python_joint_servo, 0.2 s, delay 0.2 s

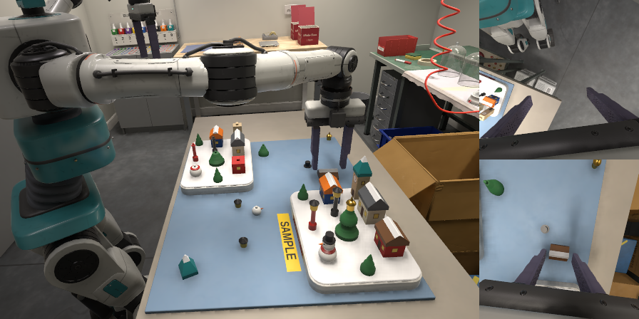R joints 90 44 -100 55 -84 82 -44, 583 -407 49, 0 0 -100, 82 -58 0, 60. L joints 131 54 -105 114 -61 98 -121, 373 235 264, 0 0 -100, 0 100 0, 128. Torso joints 372. Base. Camera 42 -856 473, 45 74 -51, 83 -55 -6
right.servo_j([1.577, 0.770, -1.738, 0.962, -1.473, 1.437, -0.768])
right.gripper.move(0.060)
left.servo_j([2.286, 0.934, -1.834, 1.981, -1.062, 1.702, -2.117])
left.gripper.move(0.128)
torso.move(0.372)
base.move(0.000, 0.000, 0.000)

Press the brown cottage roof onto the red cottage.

right.servo_j([1.530, 0.757, -1.739, 0.939, -1.477, 1.393, -0.777])
right.gripper.move(0.020)
